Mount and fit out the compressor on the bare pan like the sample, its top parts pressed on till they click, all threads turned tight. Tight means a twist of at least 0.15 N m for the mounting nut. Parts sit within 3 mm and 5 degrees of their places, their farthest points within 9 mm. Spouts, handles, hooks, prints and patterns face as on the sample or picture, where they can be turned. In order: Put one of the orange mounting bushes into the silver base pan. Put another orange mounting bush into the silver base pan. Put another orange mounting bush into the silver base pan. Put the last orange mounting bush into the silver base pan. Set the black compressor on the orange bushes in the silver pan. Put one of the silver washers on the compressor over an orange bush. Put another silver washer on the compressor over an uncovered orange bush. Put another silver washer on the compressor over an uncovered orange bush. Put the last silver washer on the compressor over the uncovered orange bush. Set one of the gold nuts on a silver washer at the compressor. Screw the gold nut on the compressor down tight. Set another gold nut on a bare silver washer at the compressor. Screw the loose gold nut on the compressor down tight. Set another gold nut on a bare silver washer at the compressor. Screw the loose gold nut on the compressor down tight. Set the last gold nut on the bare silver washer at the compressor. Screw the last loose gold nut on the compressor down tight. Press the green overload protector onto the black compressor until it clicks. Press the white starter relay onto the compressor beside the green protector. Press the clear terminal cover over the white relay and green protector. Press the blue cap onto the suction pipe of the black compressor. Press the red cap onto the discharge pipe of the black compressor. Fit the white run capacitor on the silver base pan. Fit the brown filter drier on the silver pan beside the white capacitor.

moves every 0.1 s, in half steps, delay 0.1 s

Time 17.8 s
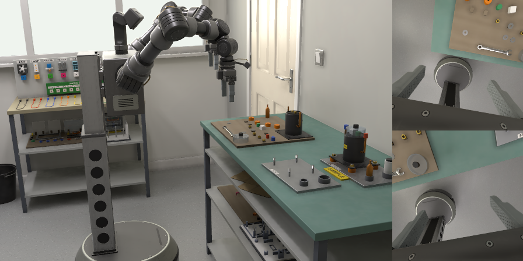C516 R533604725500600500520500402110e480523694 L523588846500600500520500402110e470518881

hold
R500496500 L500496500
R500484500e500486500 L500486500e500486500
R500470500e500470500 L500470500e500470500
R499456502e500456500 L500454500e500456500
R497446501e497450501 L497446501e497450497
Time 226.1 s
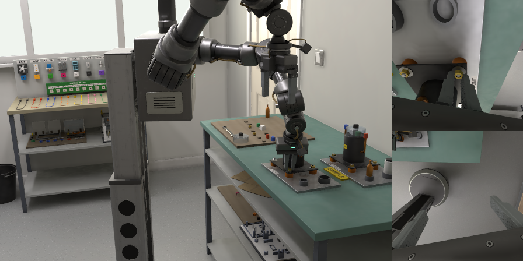C516 R560572571500600500547500412110e519486525 L586657651501594534400500502013e570553673

hold
L502500501500534500500e505500504
L504502502502570501500
L504502500500600500500e512492523
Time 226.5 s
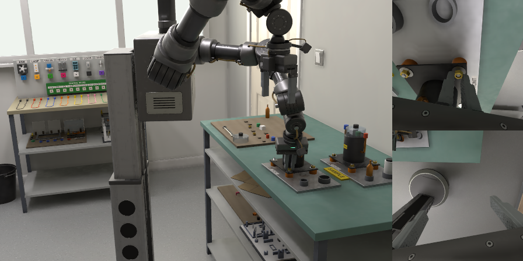C516 R559572571500600500547500412110e519486525 L586657651506594534401500516013e570552673

L504502500500612500500e519502543
L505502498501610503500e521508553
L503502497501596503514
L501500498502564501500e512500533
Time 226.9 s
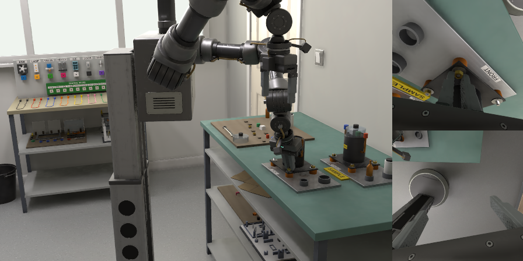C516 R559572571500600500547500412110e518486525 L587657651527594522437500578013e573552682

L500500500500522500500
L497500501499462502500
L497500503500414500500
L493500501500386500500e484532461
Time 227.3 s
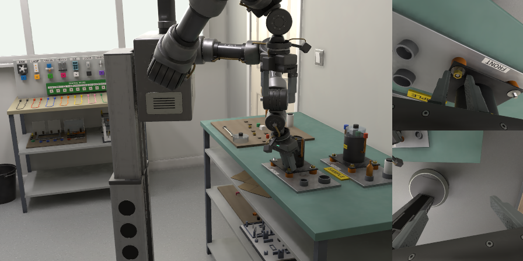C516 R559572571500600500547500412110e519486525 L587657651527594521438500578027e573555682

L495500502500384500500e483512458
L495500502500398500500e486502461
L495498502501420498483e489498474
L497498503500452500500
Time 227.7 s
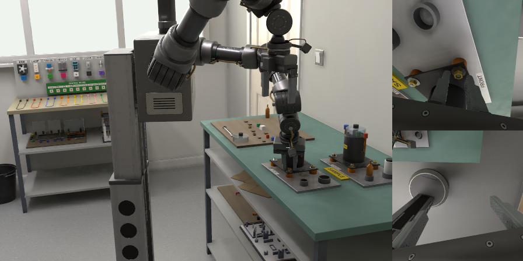C516 R559572571500600500547500412110e518486525 L586657651505594534401500515027e570557675

L499498502500486500500
L502500501500540500500
L504500500500588500500
L504500500500614500497
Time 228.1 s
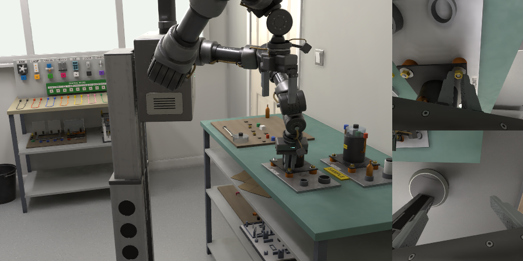C516 R559572571500600500547500412110e518486525 L586657651507594534402500519013e571555675

L505500498502616501497e514484534
Re497500501 L503500497502602501497e518498545
L501500498501582503514e516502544
L501500498499550502500
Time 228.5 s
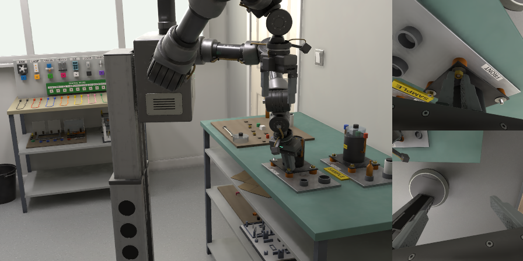C516 R559572571500600500547500412110e518486525 L587657651528594520441500581013e574552683

L500500500500514500500
L499500502500460500500
L495500502502414501500
L494500504502386501500e483532462
